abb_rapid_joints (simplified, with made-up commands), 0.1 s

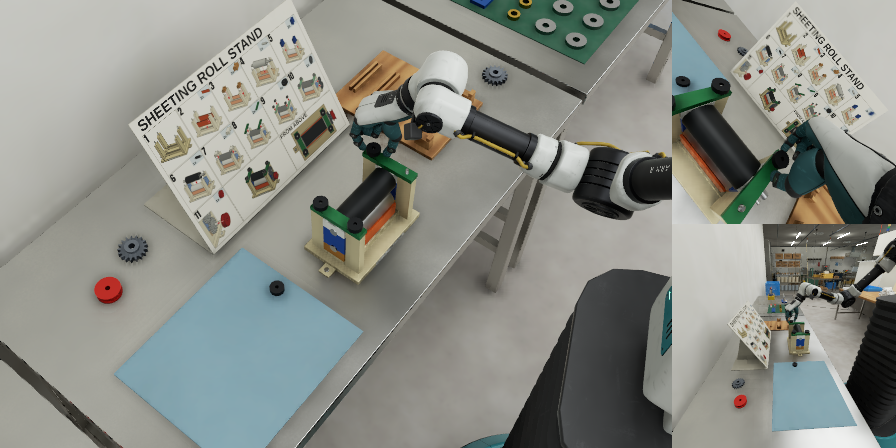R joints 16 29 93 27 -72 3, 519 -402 149, -1 -1 -100, 100 -3 -1, 18, tips 15 24 124, 15 70 125, 6 43 72, -10 41 65, -21 40 59. Torso joints 451. Base. Camera 300 501 1233, 18 -54 -82, -95 -31 0
MoveAbsJ [16.0,28.9,93.5,26.6,-72.4,3.1], v10, fine, tool0;
g_MoveTo 17.8;
Set_thumb [14.7,23.7,124.3];
Set_index [15.2,69.9,124.9];
Set_middle [6.3,43.2,72.2];
Set_ring [-9.7,40.5,64.8];
Set_little [-21.2,39.5,58.9];
Set_torso [451.4];
Set_base [0.0,0.0,0.0];

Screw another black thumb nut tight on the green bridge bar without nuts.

MoveAbsJ [20.2,34.5,87.0,49.4,-74.5,-25.8], v1000, fine, tool0;
g_MoveTo 11.9;
Set_thumb [14.7,28.7,124.3];
Set_index [15.2,66.9,124.9];
Set_middle [6.3,43.2,73.7];
Set_ring [-9.7,40.6,65.5];
Set_little [-21.0,39.6,59.2];
Set_base [0.2,0.1,0.0];
